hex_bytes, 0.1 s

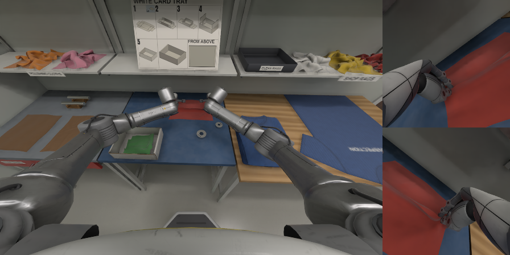R 125 597 684, 0 99 11, 0 -11 99, 0, tips 18 45 133, 29 53 135, 7 55 135, -11 51 132. L -111 597 684, 0 99 11, 0 11 -99, 0, tips 18 -47 132, 28 -57 135, 6 -57 134, -11 -52 132. Base. Head 0 50. Camera 630, 0 77 64, 100 0 0

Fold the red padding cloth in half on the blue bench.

7FB8007D47C58007FBFFF8008008008008008008008008008008008007FD7F17CB8368017FEFFF800800800800800800800800800800800800800800800800800
